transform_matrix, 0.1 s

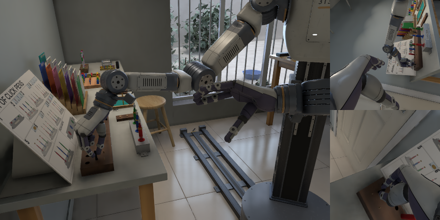R 583 -647 56, 0 0 -100, 91 -41 0, 0, tips 15 37 124, 16 56 125, 6 44 71, -10 41 63, -21 39 57. L 563 -299 208, 48 -71 -52, 51 71 -49, 96, tips 15 12 123, 21 -106 124, 4 -106 125, -13 -107 122, -28 -104 102. Base. Camera 1085 -207 453, -85 -35 -39, -36 93 -4
right matrix: 0.408 0.913 0.002 0.583 0.913 -0.408 -0.001 -0.647 0.000 0.002 -1.000 0.056; gripper: 0.000; thumb: 0.015 0.037 0.124; index: 0.016 0.056 0.125; middle: 0.006 0.044 0.071; ring: -0.010 0.041 0.063; little: -0.021 0.039 0.057
left matrix: -0.710 0.514 0.481 0.563 0.031 0.706 -0.707 -0.299 -0.703 -0.487 -0.517 0.208; gripper: 0.096; thumb: 0.015 0.012 0.123; index: 0.021 -0.106 0.124; middle: 0.004 -0.106 0.125; ring: -0.013 -0.107 0.122; little: -0.028 -0.104 0.102
base: 0.000 0.000 0.000

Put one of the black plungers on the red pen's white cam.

right matrix: 0.404 0.915 0.002 0.583 0.915 -0.404 -0.001 -0.648 0.000 0.002 -1.000 0.077; thumb: 0.015 0.040 0.123; index: 0.016 0.053 0.124; middle: 0.006 0.044 0.069; ring: -0.010 0.040 0.061; little: -0.021 0.039 0.056
